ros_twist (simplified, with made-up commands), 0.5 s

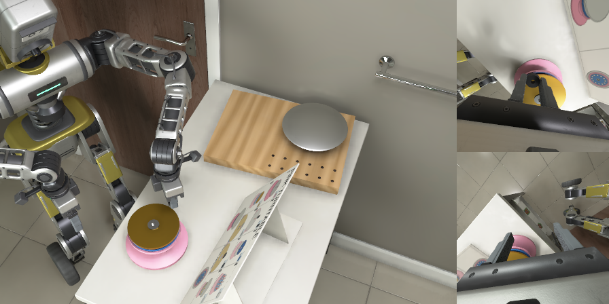R 441 -141 172, 1 1 -100, -100 0 -1, 82. L 545 109 133, 0 0 -100, 95 -30 0, 26. Base. Camera 1268 -266 1307, -50 40 -77, 63 78 -1

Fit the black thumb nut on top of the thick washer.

right_twist: {linear: {x: 0.000, y: 0.000, z: 0.000}, angular: {x: 0.00, y: 0.00, z: 0.00}}
right_gripper: {position: 0.082}
left_twist: {linear: {x: 0.024, y: -0.141, z: 0.003}, angular: {x: 0.00, y: 0.00, z: 1.13}}
left_gripper: {position: 0.014}
cmd_vel: {linear: {x: 0.000, y: 0.000}, angular: {z: 0.000}}
